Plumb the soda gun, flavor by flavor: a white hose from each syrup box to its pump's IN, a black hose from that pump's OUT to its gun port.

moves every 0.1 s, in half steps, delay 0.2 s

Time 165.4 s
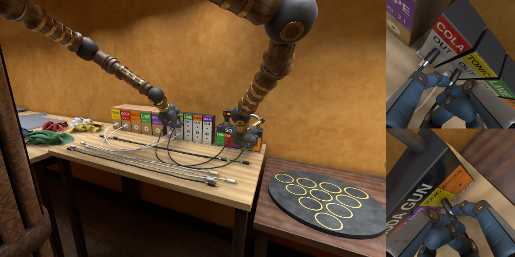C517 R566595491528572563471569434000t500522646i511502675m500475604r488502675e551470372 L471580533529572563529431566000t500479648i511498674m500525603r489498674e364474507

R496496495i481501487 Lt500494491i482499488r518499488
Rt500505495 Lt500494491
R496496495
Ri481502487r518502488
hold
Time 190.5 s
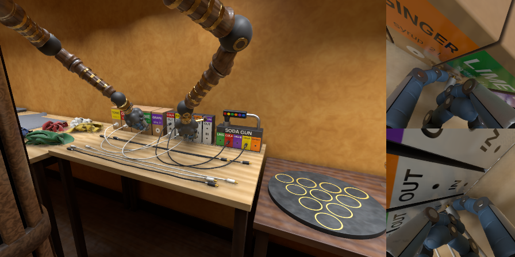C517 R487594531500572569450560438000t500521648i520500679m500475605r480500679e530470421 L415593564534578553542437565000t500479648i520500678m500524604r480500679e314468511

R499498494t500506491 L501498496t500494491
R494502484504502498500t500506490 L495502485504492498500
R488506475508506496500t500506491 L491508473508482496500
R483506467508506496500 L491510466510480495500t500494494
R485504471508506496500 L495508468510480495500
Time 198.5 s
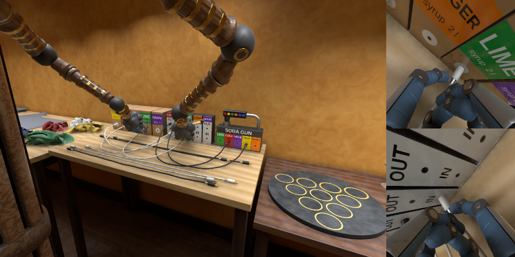C517 R485595526506568573449565444000t500521646i512501675m500475605r489501675e531478414 L413595559528572563529431566000t500479647i517500679m500525604r483500679e310480506

Ri504500499r497500499 Lt500495495
Ri509500501r491500501
Rt500506494i509500500 Lt500494491
Rt500506494i509500500r491500500 Lt500494491
Rt500506494i502500501r497500501
Rt500506494i498500502r501500502
Rt500507491i493500501r506500501 Lt500494494
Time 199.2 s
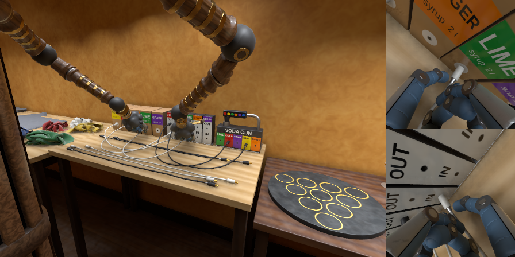C517 R485595526506568573449565444000t500521648i521500675m500476605r480501675e531478414 L413595559528572563529431566000t500479646i517500679m500524604r483500679e311480506

Ri495500501r505500501
R499498497i498500502r502500502 Lt500495495
Rt500506492 Lt500495495
hold
Rt500506493 Lt500494491
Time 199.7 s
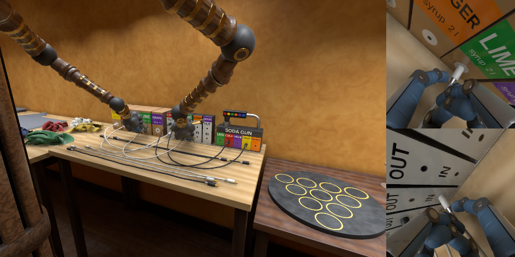C517 R485595526506568573449565444000t500521647i517501678m500476605r483501678e531478414 L413595558528572563529431566000t500479647i517500679m500524604r483500679e310480506

Rt500506494
R498494496t500506495 L499494497
R494472487t500506494 L494474487
R490446475t500506491 L489450476t500494494
R483426460m500498507 L484432463
R479414448t500506491e530436491 L477422454t500494495
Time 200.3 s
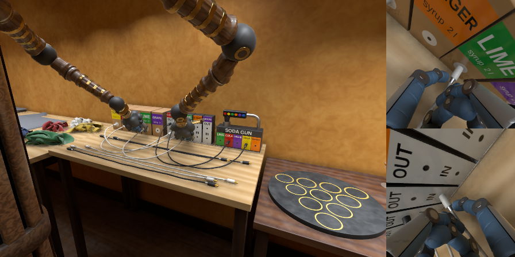C517 R484591524506568573449565444000t500521649i517501679m500476605r483501679e534474413 L412591557528572563529431566000t500479646i517500679m500525604r483500679e308477507

R486416441498502499500e531434485 L469420449
R497426438498508499500t500506493e526446481 L464424450500496500500t500494494
R508452448496526495500t500506494e506480499 L462446463502482501500t500494493
R519476460492542490500t500506494 L462470478503466502500t500494491
R526494467489550488500t500506494 L463490488504456501500t500494490
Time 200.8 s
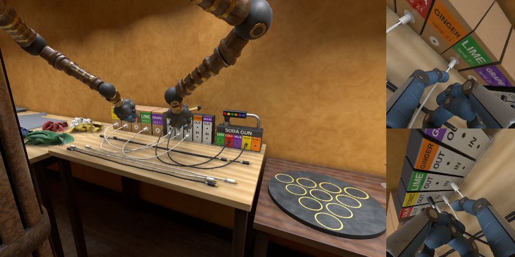C517 R482570509510568572447565446000t500521647i517501679m500475605r483501679e541460409 L404571545527572564527430566000t500479649i517500679m500524605r483500679e296467507

R536502466489552488500 L462498496504452501500t500494491
R537504465490554489500t500506491 L461504498506450502500
R539506463489554488500t500506490 L458504499505450503500
R543506464489554488500t500506491 L456506498505448503500t500494494
R542506465489552488500 L454508501506448502500
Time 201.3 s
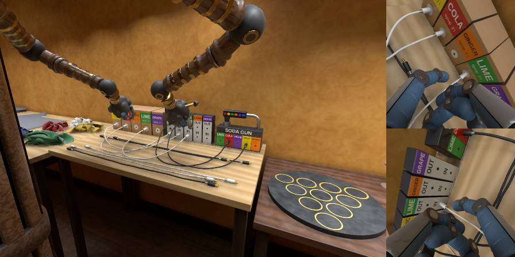C517 R491570500546572552433567468000t500521647i517501679m500476605r483501679e535468415 L393569543498569572499428569000t500478646i517500679m500524604r483500679e300479503

R542510465489552488500 L456512502508448503500t500495495
R542512468489554488500t500506494e462542525 L459514504507450504500t500494494
R541514470489554488500t500506494e459542526 L462516504505450503500t500494491
R539518473489552488500t500506495m500499508e457544525 L463518505506450502500
R536524474489552488500 L466522504506450502500
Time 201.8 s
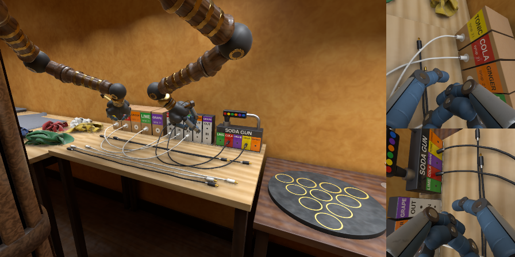C517 R504572489570569516430572494000t500521647i517501679m500475605r483501679e527479419 L380572545464566566470425559000t500479648i517500679m500524605r483500679e307493498

R536530474489552488500t500506491e452532533 L466528504506450502500
R541544470492546490500e460518531 L459542504505454503500
R544558469498540492500t500506491 L455558504504458505500t500494494
R541570470499536494500 L459570504503460507500
R535572473498530496500 L470568502504464505500t500494495
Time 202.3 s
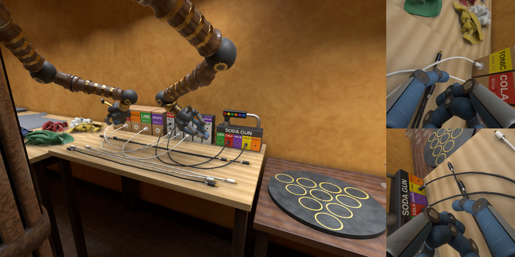C517 R515581481575562476441579518000t500521646i517501679m500476605r483501679e517488424 L368581546437562546450422537000t500479647i517500679m500525604r483500679e317505492

R520546484499518497500t500506494 L484542499503480502500t500494494
R504514493t500506494 L496514499t500494491
Rt500506495 L498498499
hold
Rt500507491 L499498497500500500500
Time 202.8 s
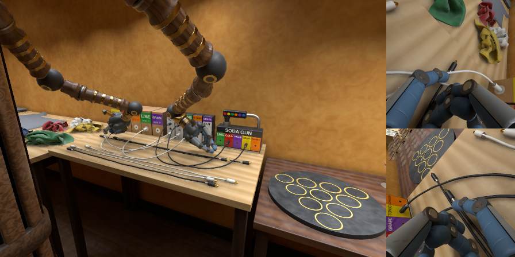C517 R521593476571559462447580527000t500521648i517501679m500476605r483501679e512495424 L362593546426559532446420524000t500479647i517500679m500524605r483500679e324510489

Lt500494493
R502498501 L500498500t500494494
R502498501t500506492 Lt500494495
hold
Rt500506493 L499498497
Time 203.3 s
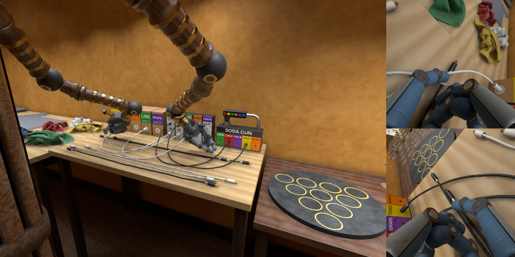C517 R521593477571560462447580527000t500521647i517501679m500476605r483501679e512495424 L362593546426559532446420524000t500479648i517500679m500525604r483500679e324510489

Rt500506494 Lt500494491
Rt500506494 Lt500494490
R522496488504498505500e524476496 L492496502499500497500t500494491
R561488466507492514500t500506491e575448463 L475492510497500493500
R592484448510490521500t500506490e605442420 L461488515495500490500
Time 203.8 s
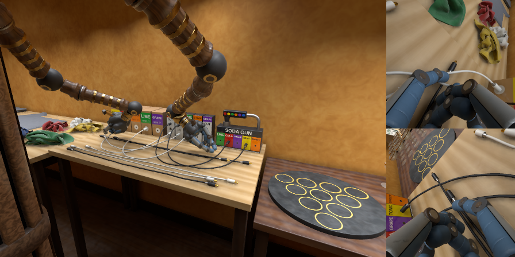C517 R523593476570561464446579528000t500521648i517501679m500476605r483501679e514493424 L362593546427560532445420524000t500478646i517500679m500524604r483500679e323510489

R599486440512490525500t500506491e603450398 L460486514496500488500t500495494
R590492447511492527500e582472389 L460486514496500488500t500495495
R576500461511496527500 L460488517495500490500
R555514474511500524500t500506494 L462494518495500490500t500494494
R537526484508500517500t500506494 L467500514t500494491
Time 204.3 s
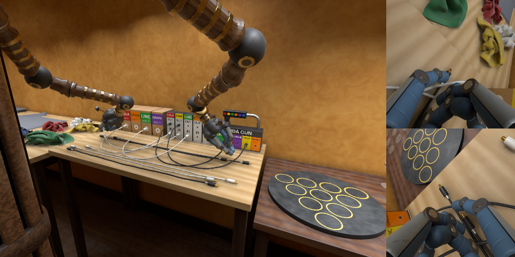C517 R546592464557578476428562530000t500521647i517501679m500475605r483501679e538482397 L352590551433568530437427527000t500479648i517500679m500524605r483500679e309507488

R517536492503500509500t500506495 L471504512
R501536498 L475504510t500494491
R488526504t500507491 L478506507
R477510506 L481512504t500494493
R470500509 L486516503t500494494
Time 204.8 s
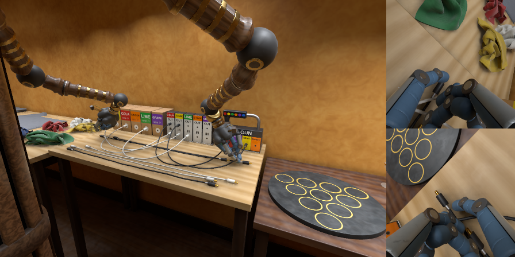C517 R550600462550584479423555532000t500521648i517501679m500476605r483500679e539485392 L344591555435571529435429528000t500479646i517500679m500524604r483500679e303506487

R467496510t500506492 L492516502t500494494
R469498511 L496518499t500495495
R471498512t500506493 L498518499
R469498511t500506494 L499518497
R470498509499500494500t500506494 L498518499t500494491
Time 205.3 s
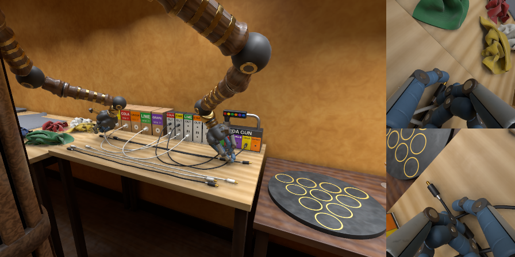C517 R542600466551584479423555533000t500521648i517501679m500475605r482499679e536487396 L342596555435571529435429528000t500479648i517500679m500524605r483500679e304507486

R469500511496500488500 L501516498t500494490
R469502511492500483500t500506490e464510558 L505512496t500494491
R470502509494500480500 L507508493
R474502507503500478500t500506491 L510502492
R483504501511500479500r502503499 L512500493t500494494
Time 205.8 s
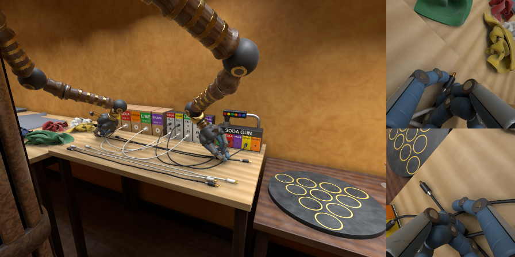C517 R535601469560576476430565531000t500521646i517501679m500476605r481497680e530490406 L343601555435571529435429528000t500479646i517500679m500525604r483500679e306509486

R490504493522502481500 L512498493t500494495
R492504487522508485500t500509487 L511498490
R492504480510516492500t500512481 L513498492t500494494
R490504475502522497500t500515477e486512510 L512500493t500494493
R492500476501526498500t500510487e487504516 L510500495t500494491
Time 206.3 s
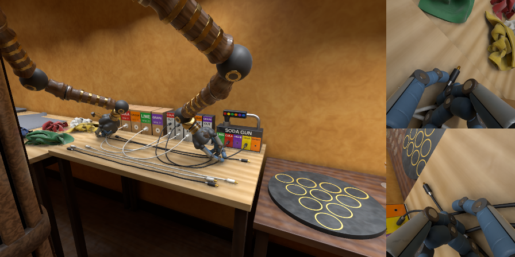C517 R532601467569570481442569544000t500522645i517500679m500475604r482499679e527494405 L347601553435571529435429528000t500479649i517500679m500524605r483500679e308510486

R493498481500520500500t500506491i501500500m500499507 L508500496t500494490
R495498490499510502500t500505494 Lt500494491
Rt500505494
Rt500505494 L499496497
Rt500505494 Lt500494494
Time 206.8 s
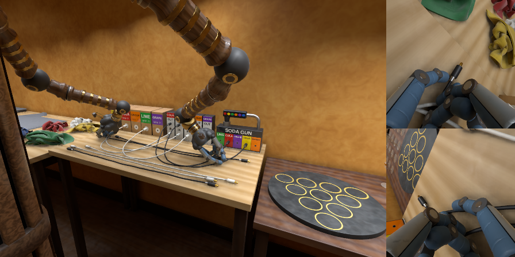C517 R530601463566570471449569551000t500522645i517500679m500476604r482500679e526495406 L348601553435571529435429528000t500478646i517500679m500524604r483500679e309510486

Rt500505495 Lt500494495
R501494498m500499508
R504474498t500506495 Lt500494494
R504456498498498499500 Lt500494491
R485460512492490497500t500506491 Lt500494490
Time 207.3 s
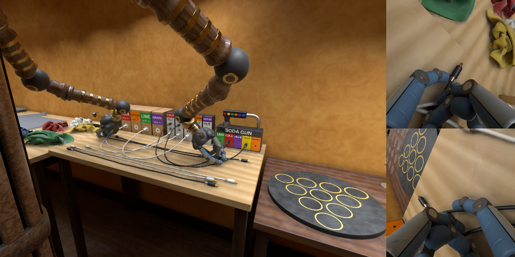C517 R531599463566570471449569551000t500521648i518500679m500476605r482500679e527494406 L348601553435571529435429528000t500479648i517500679m500524605r483500679e309510486

R463474528486480496500 Lt500494491
R445488540480472494500t500506491
R439496546478468493500
R435498548477468495500e438498576 Lt500494494
R441498543479472496500t500506494e441496569
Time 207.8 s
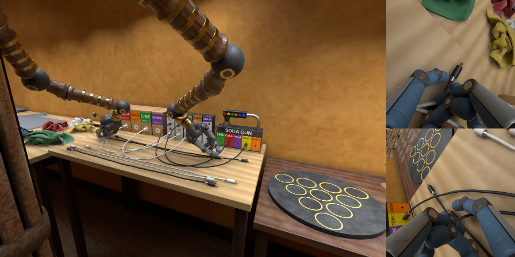C517 R521593472574563476444577530000t500521646i518500679m500476605r482500679e521491417 L348601553435571529435429528000t500479647i517500679m500524604r483500679e310510486

R462498525488482497500t500506494 Lt500495494
Rt500506495
Lt500494491
Rt500506491 Lt500494491
hold
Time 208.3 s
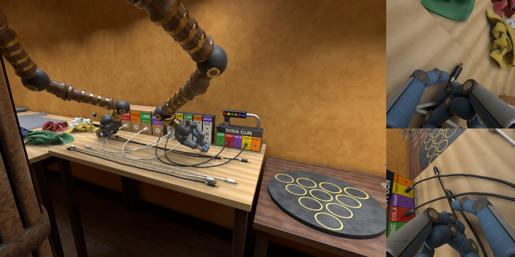C517 R513593478578559480443581515000t500521649i518500679m500476605r482500679e513490426 L348601553435571529435429528000t500479647i517500679m500524605r483500679e309510486

hold
R524492492505500515500
R548486486508500532500t500506493 Lt500494494
R563484481509500537500t500506494 Lt500494495
R563490481509500537500t500506494
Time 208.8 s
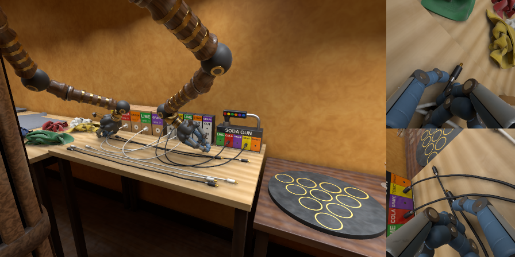C517 R517592477571568482434573517000t500521647i518500679m500475605r482500679e522487420 L348601553435571529435429528000t500479646i517500679m500525604r483500679e309510486

R563498484509500534500t500506494 Lt500494494
R559508483509500530500e550480430 Lt500494493
R539524487506500520500t500506491 Lt500494491
R516538494
R496536499507500497500 Lt500494491
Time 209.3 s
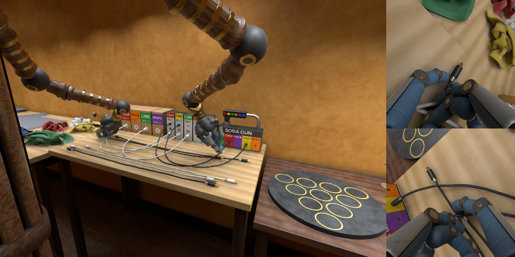C517 R532594473549586488416551521000t500521648i518500679m500476605r482500679e537481400 L348601553435571529435429528000t500479648i517500679m500524605r483500679e309510486

R484526499514500493500
R477516499518502490500t500506493 Lt500494493
R474508495519504486500t500506494 Lt500494494
R477502487511510483500t500506494
R483502479500518481500t500506494 Lt500495494
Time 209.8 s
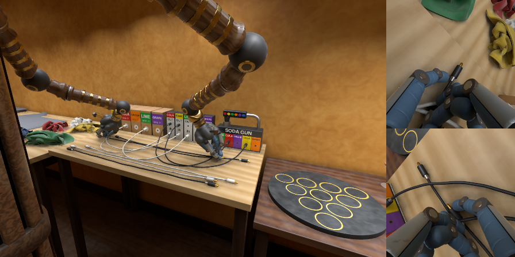C517 R528601474555584497420553529000t500521647i518500679m500475605r482499679e535487399 L348601553435571529435429528000t500479647i517500679m500525604r483500679e309510486

R485502478494522480500 Lt500494494
R487502480493522478500t500506491r502502499 Lt500494491
R491502485494514487500r503504498
R496500492r504505497
Rr505506497
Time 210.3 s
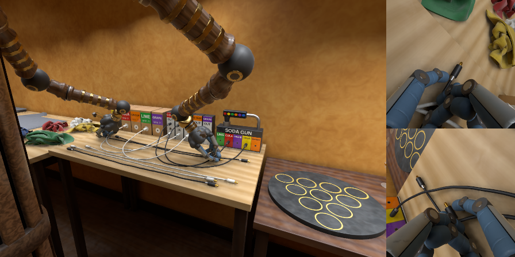C517 R525601469566573485436566539000t500521647i518500679m500476605r482499679e528494405 L348601553435571529435429528000t500479646i517500679m500524605r483500679e309510486

Rt500506493r504506498 Lt500494493
Rt500506494r503504500 Lt500494494
R498500499496500499500t500506494r502502501 L496500499t500494495
R499502502489504498500t500506494r500500502 L488500504
R499504502486506500500r499499502 L482500505501500503500t500494494
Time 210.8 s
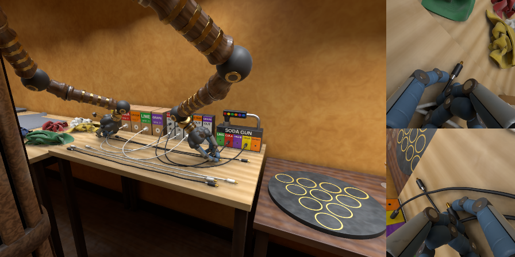C517 R526601468567573484436567538000t500521648i518500679m500475605r484502678e527494406 L348601553435571529435429528000t500479648i517500679m500524604r483500679e309510486

R497504501483506501500t500506491r497498501 L481500507t500494491
R498504499482506498500r496499500 L484500506501500503500t500494490
R499504502485506497500r496500499 L481498507t500494491
R499502502486504496500r497502498 L482500505502500501500
R497502501491502492500r499503498 L482500505503500502500
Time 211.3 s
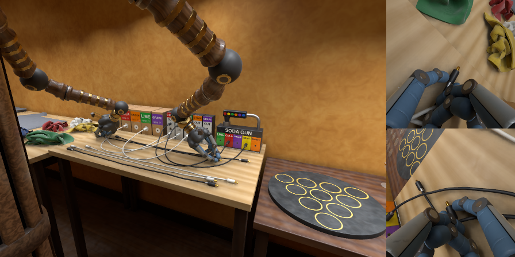C517 R525602469566569470439573532000t500521646i518500679m500476605r482498679e520496413 L343601555434569529437428528000t500478646i517500679m500524604r484500679e308510486

R498506499493500488500t500506494r501502500 L486504503504500508500t500494494
R498508499494500487500r502502502 L492508502508500517500
R499508497495500490500t500505495r507502500 L498510499508500520500t500495495
Rr509503499 Lr498500500
Rt500506492r510503498 Lt500494492i500500499r498501501
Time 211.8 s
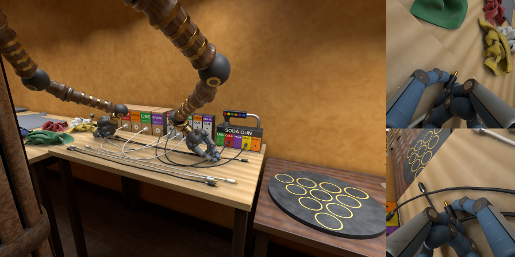C517 R525602469572560465447580527000t500521647i518500679m500476605r481500679e513498419 L340602556428561532444421524000t500479646i517500679m500524605r483500679e312510486

Rt500506491 L498508499501500503500
Rt500506492r506503497
Ri499500500r502503497 Lr499500500
R499506497t500506494i498500500m500499508r494504500 Lt500494494i483500491r518500490
Ri497500500r491504500 Li481500489m500501508r519500489
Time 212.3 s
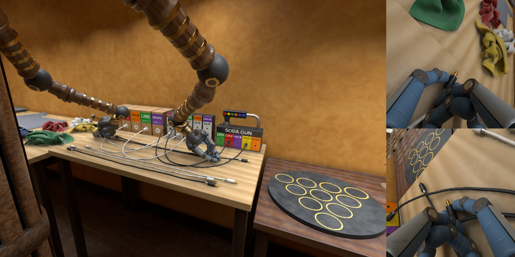C517 R525603469572560465447580527000t500521645i518500679m500475605r485500679e513498420 L340602556427560533445420524000t500479645i518500678m500525604r483500679e312510487

Rt500506495i497500500r491504500 Lt500494495i481500488r519500488
Rr491503500 Lt500494496i481500488r519499488
Rt500506496r494502502 Lt500494495
Lt500494492m500501508
Rt500506492i502501499r506498501
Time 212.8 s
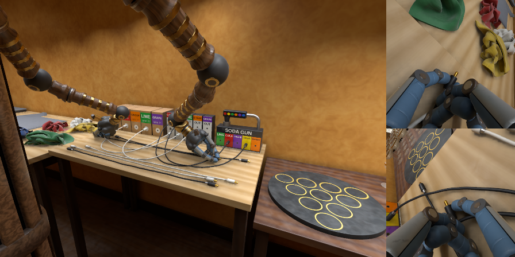C517 R525602469572560465447580527000t500521646i516500679m500476605r479502677e513498420 L340602556427560533445420524000t500479645i515500677m500525605r485500678e312510487

Ri504501499r509497499
Ri506501499r509496499
Ri503500500r505500499
Ri501500501r502502500
Rt500506494i497500501r499505500
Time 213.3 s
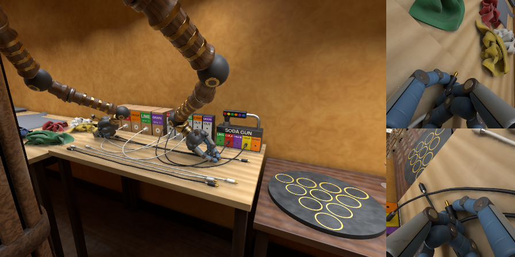C517 R525603469572560465447580527000t500521645i520500678m500475605r485497679e513498419 L340602556427560533445420524000t500479644i515500677m500525604r485500678e312510487

Rt500506495i495500501r497507500
Ri491500499r509505496
Rt500506496i481501488r519502488
Ri482501488
Rt500506492i483501489
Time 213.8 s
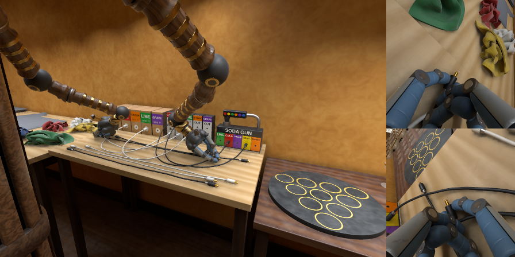C517 R525602469572560465447580527000t500521646i516499680m500475605r485501679e513498420 L340602556427560533445420524000t500480645i515500677m500525605r485500678e313510487

Ri485501491
Rt500506492
Ri485500491
hold
hold
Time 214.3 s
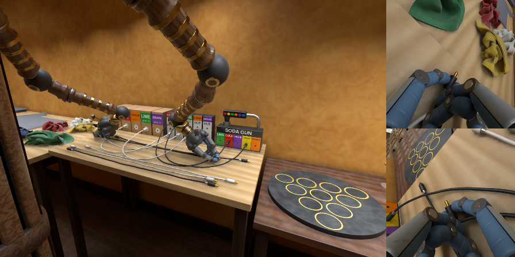C517 R525603469572560465447580527000t500521645i516500678m500475605r485501678e513498419 L340602556427560533445420524000t500479644i515500677m500526604r485500678e312510487

hold
R497490498 L502490497e506492509
R494474498 L504474493
R489456491e518476502 L501460484
R482446476 L492452468
R475446457 L477454440498500496500
R466450442501502503500e535474480 L464462412496502492500
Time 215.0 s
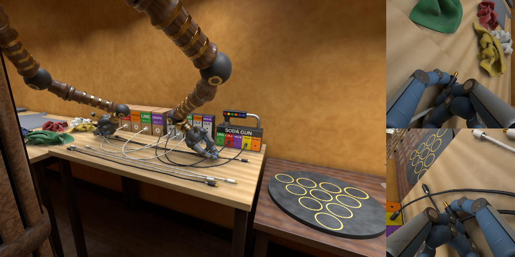C517 R523596468572560465447580527000t500521645i516498678m500476605r486503677e518494418 L341596554427560533445420524000t500479645i515500677m500525605r485500678e307508487

R462454434501504506500e537450498 L456470395497502491500
R463456433501504506500e533430515 L454474388495502490500
R464460431501504506500e525426524 L455476387492502490500
R462464430501506506500e520434520 L457474386492502490500
R458466425501506506500e516442515 L461474388494502491500e428486453
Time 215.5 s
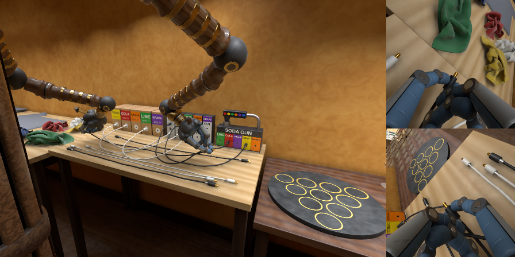C517 R514583452570563466444578529000t500521646i515499678m500475605r486504677e529480417 L331587529434567533439426529000t500479645i515499677m500525604r485500678e281507474

R454466417501506506500e516458505 L463472392496502495500e441464480
R452466416500504507500e510458507 L468468393497502498500e455442511
R457466424500502507500e511466502 L475460403495504497500e468432531
R475450465501490506500e511458505 L503436452493512496500e483432544
R497434505501476506500 L533412505492520495500e497438548
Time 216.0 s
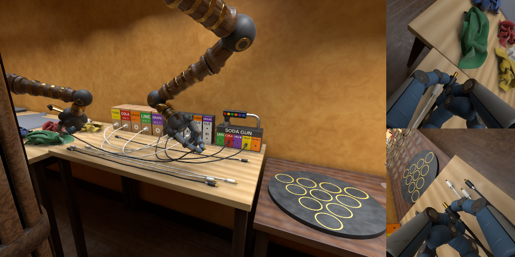C517 R502574432566567466441574532000t500521645i515499678m500476605r486504677e533467418 L321580500440572534436431533000t500479645i515499677m500525605r485499678e264495470

R510424533499468504500 L549400535492524495500
R515430536499468504500 L549406542494524494500
R509458523501480503500 L531440525498516496500
R504486505
L501498498
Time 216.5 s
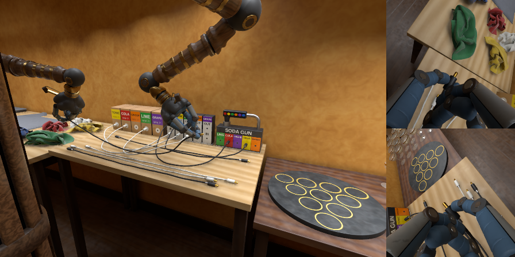C517 R502557436569571483432571518000t500521646i515499678m500475605r486504677e536450420 L331557503451578540440437549000t500479645i514499677m500525604r485500678e263480480

hold
R499500497
hold
R501500496
L501500498
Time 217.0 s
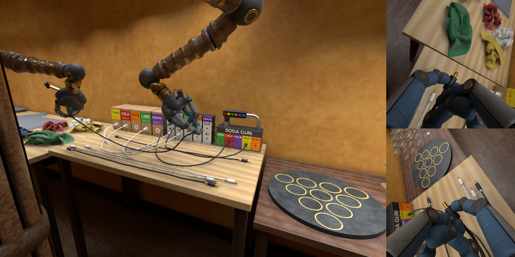C517 R502557436569571483432571518000t500521645i515499678m500475605r486503677e536450420 L331556504452578541440437550000t500479645i515499677m500525605r485500678e264480481

R501500496
hold
hold
hold
hold
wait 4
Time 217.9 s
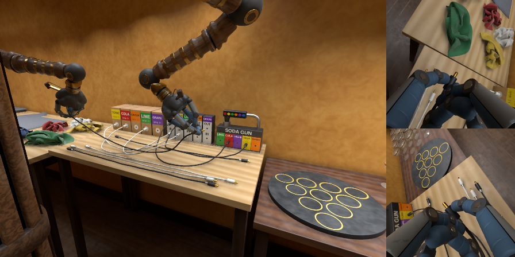C517 R502557436569571483432571518000t500521646i515499678m500475605r486503677e536450420 L331557504452578541440437550000t500479645i514499677m500525604r485500678e264480481

hold
hold
hold
hold
hold
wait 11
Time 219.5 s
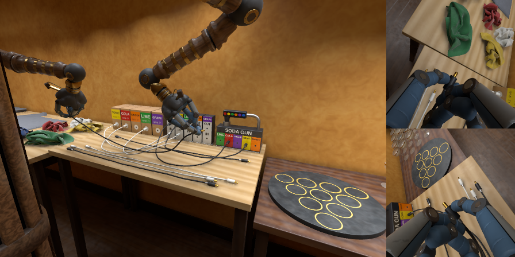C517 R502557436569571483432571518000t500521646i515499678m500475605r486503677e536450420 L331557504452578541440437550000t500479645i514499677m500525604r485500678e264480481

hold
hold
hold
hold
hold
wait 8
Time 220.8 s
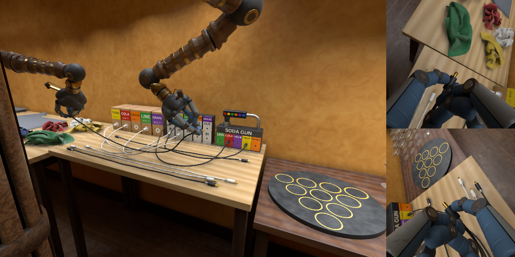C517 R502557436569571483432571518000t500521645i515499678m500475605r486503677e536450420 L331557504452578541440437550000t500479645i514499677m500525605r485500678e264480481

hold
hold
hold
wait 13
R507498512499488502500 L548498496500512500500
R512498525499474502500 L597498494500524500500e587502571
